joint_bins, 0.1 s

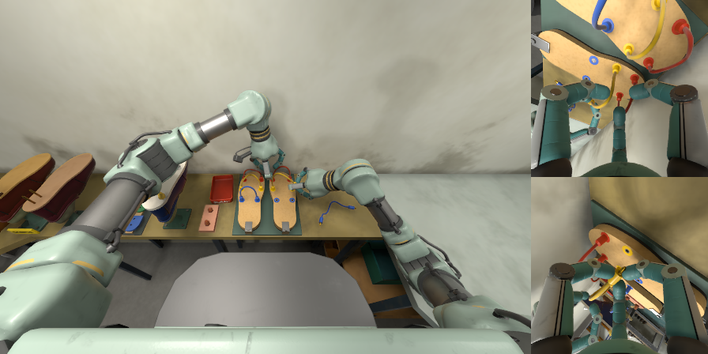R joints 28 31 -27 121 80 -96 -94, 505 -108 73, 45 53 -72, -89 28 -35, 13, tips 0 -16 132, 11 6 132, -13 7 131. L joints 76 12 -70 82 118 -116 -14, 531 -16 122, -3 -19 -98, 49 85 -18, 30, tips 0 23 133, 20 -11 133, -20 -12 132. Torso joints 370. Base. Head 0 49. Camera 105 -1 581, 66 0 -75, 0 -100 0

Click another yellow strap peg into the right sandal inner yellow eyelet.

128 128 128 128 128 128 128 24 128 125 128 130 129 128 126 129 128 128 128 128 128 128 128 128 53 128 128 128 128 128 128 128 128 128 128 128 128 128 128 128
